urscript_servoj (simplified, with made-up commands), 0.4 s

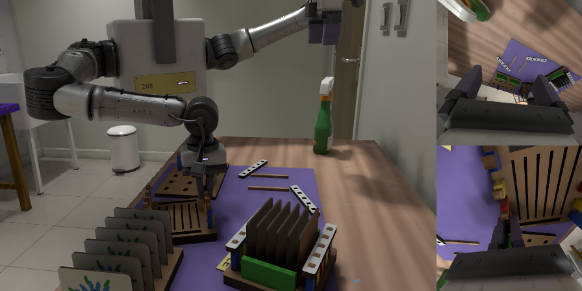R joints 84 21 -96 86 85 -81 82, 562 -61 68, 0 0 -100, -29 -96 0, 9. L joints 131 60 -107 105 114 -103 -63, 451 340 378, 0 0 -100, 95 -31 0, 94. Torso joints 364. Base. Camera 1218 -311 413, -87 38 -32, 41 91 -3
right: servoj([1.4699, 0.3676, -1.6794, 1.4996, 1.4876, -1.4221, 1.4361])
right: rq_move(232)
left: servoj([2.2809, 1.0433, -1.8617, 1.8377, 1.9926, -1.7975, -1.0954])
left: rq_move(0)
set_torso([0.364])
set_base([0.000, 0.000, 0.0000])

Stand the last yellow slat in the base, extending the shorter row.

right: servoj([1.4685, 0.3645, -1.6772, 1.4913, 1.4857, -1.4240, 1.4310])
right: rq_move(190)
left: servoj([2.2824, 1.0425, -1.8610, 1.8362, 1.9937, -1.7994, -1.0958])
set_base([0.000, 0.000, -0.0002])
